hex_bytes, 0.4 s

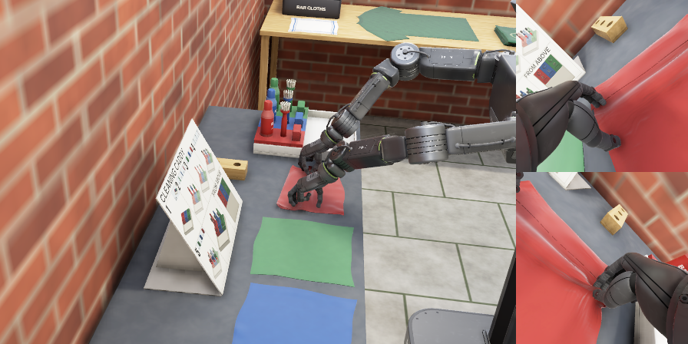R 211 984 1722, 0 100 0, -99 0 13, 0, tips 13 33 103, 18 42 104, 5 47 104, -8 34 52, -18 33 47. L 186 979 1523, -1 100 0, 99 1 -12, 57, tips 13 -2 104, 20 -70 105, 5 -75 105, -8 -34 55, -18 -33 50. Base. Camera 996, 2 50 87, 100 -4 0

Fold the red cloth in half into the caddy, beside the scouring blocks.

800800800800800800FFF80380C7FE7FB7E67F37FF7E17F78017FF7DD8058097D88027FC8018008008005FB7FF7BD7FF8008008007FF82D7FF800800800800800800800800800
